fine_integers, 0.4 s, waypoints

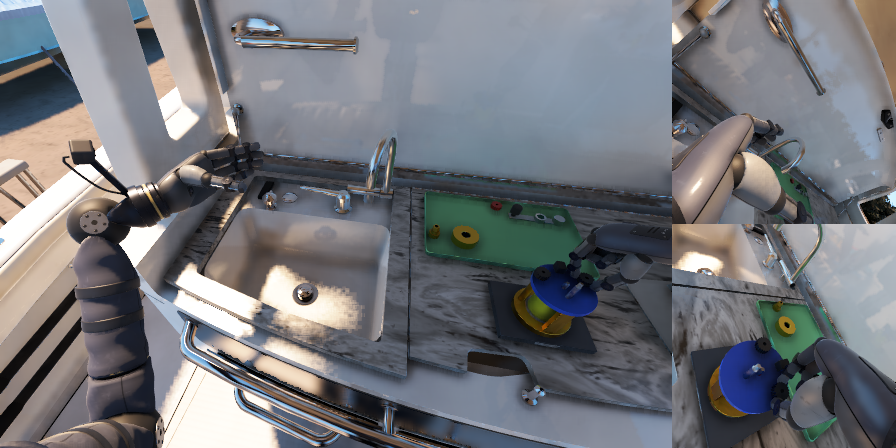R 466 -373 118, -1 0 -100, 78 63 -1, 7, tips 13 32 124, 17 62 125, 7 44 67, -10 40 60, -21 40 54. L 519 204 256, 14 -99 7, -99 -13 7, 96, tips 15 12 123, 21 -106 124, 4 -106 125, -13 -107 122, -28 -104 102. Base. Camera 130 10 543, 69 8 -72, 12 -99 0
46616,-37278,11802,-13497,-28257,88,665,1316,3157,12407,1652,6240,12491,670,4403,6750,-971,3968,5996,-2119,3953,5418,51855,20395,25641,12826,-10342,12913,9600,1502,1196,12309,2112,-10564,12424,396,-10618,12530,-1257,-10691,12154,-2815,-10436,10223,0,0,0

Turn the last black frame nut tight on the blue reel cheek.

46692,-37405,11687,-21921,-22464,55,0,1807,4445,12007,1766,5082,12142,670,4405,6402,-966,4122,5678,-2098,4004,5235,51899,20369,25634,12834,-10339,12913,9600,1502,1195,12310,2112,-10563,12425,396,-10616,12531,-1257,-10692,12153,-2815,-10435,10223,-6,0,-6
